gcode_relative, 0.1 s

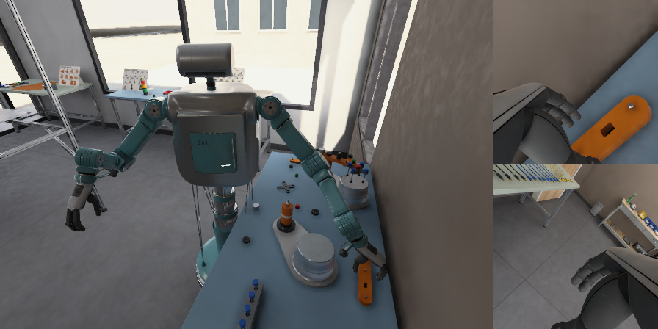R 450 -395 253, 0 0 -100, 98 -20 0, 59, tips 15 10 124, 21 84 125, 4 84 126. L 466 599 49, 0 0 -100, -30 -95 0, 58, tips 16 -10 125, 21 -83 126, 4 -84 126. Base. Camera 1025 221 852, -85 -7 -53, -7 100 -3

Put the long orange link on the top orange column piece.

T1 G91 G1 X0.0 Y0.0 Z0.0 A0.0 B0.0 C0.0 S59.1
T2 G91 G1 X-0.1 Y0.6 Z-7.6 A0.5 B0.0 C0.0 S49.5
T2 M100 (index) 0.0 1.6 0.0
